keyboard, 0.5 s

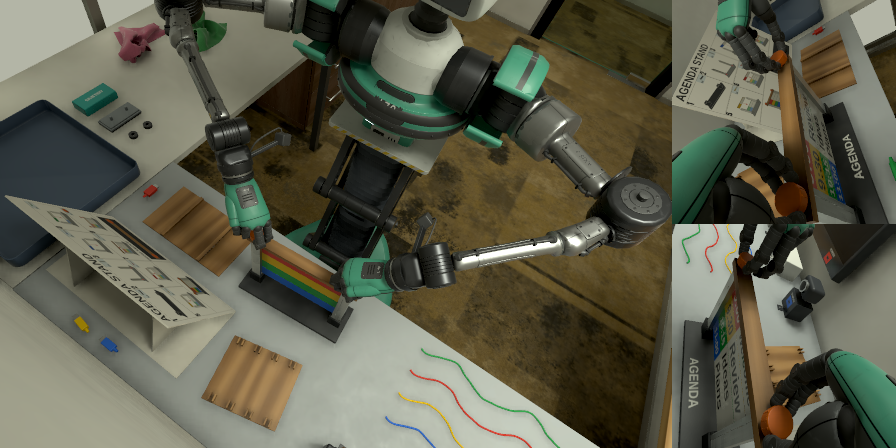R -49 763 437, 0 100 0, 44 0 -90, 22, tips 15 29 125, 24 66 125, 7 66 126, -10 42 56, -22 42 51. L 158 764 326, 0 100 0, 98 0 -21, 22, tips 16 -28 124, 24 -65 126, 6 -65 126, -10 -42 56, -22 -42 51. Base. Camera 990, 13 84 52, 99 -16 0

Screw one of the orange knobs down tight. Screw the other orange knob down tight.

R> d1 e49 x16 thumb 0 4 -1 index -1 -1 -1 middle -1 -1 -1 L> w1 e49 x15
